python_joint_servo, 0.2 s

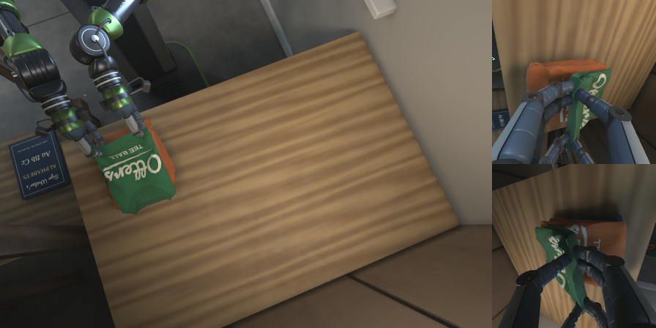R joints -12 -23 122 -21 -36 -154, 464 -173 151, 42 2 -91, -91 7 -42, 0, tips 0 -11 144, 12 6 146, -12 7 147. L joints -50 -5 106 -52 -59 -119, 463 -54 150, 42 -4 -91, 91 0 42, 1, tips 0 11 145, 12 -7 146, -12 -7 146. Torso joints 730. Base. Camera 824 96 973, -18 8 -98, 44 90 0
right.servo_j([-0.208, -0.406, 2.122, -0.368, -0.630, -2.680])
right.gripper.move(0.000)
right.move_thumb(0.000, -0.011, 0.144)
right.move_index(0.012, 0.006, 0.146)
right.move_middle(-0.012, 0.007, 0.147)
left.servo_j([-0.872, -0.087, 1.852, -0.904, -1.038, -2.083])
left.gripper.move(0.001)
left.move_thumb(0.000, 0.011, 0.145)
left.move_index(0.012, -0.007, 0.146)
left.move_middle(-0.012, -0.007, 0.146)
torso.move(0.730)
base.move(0.000, 0.000, 0.000)

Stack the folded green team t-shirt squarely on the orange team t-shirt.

right.servo_j([-0.225, -0.463, 2.093, -0.467, -0.530, -2.566])
right.move_thumb(0.000, 0.010, 0.133)
right.move_index(0.012, -0.012, 0.137)
right.move_middle(-0.012, -0.011, 0.138)
left.servo_j([-0.921, -0.122, 1.822, -0.991, -1.027, -1.979])
left.gripper.move(0.000)
left.move_thumb(0.000, -0.011, 0.133)
left.move_index(0.012, 0.010, 0.138)
left.move_middle(-0.012, 0.010, 0.137)
